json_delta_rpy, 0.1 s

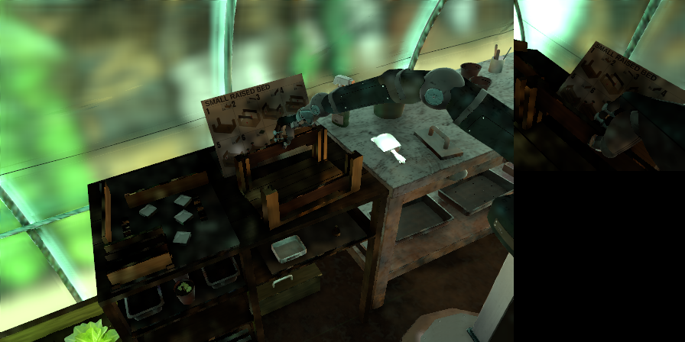R 569 -591 144, 28 1 -96, 36 -93 10, 7, tips 15 34 123, 24 58 124, 5 54 125. Base. Camera 804 502 908, -10 -78 -62, -98 20 -10

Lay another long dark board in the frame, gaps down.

{"arm": {"position": {"x": 0.0, "y": 0.4, "z": -15.9}, "grip": 0.00}}
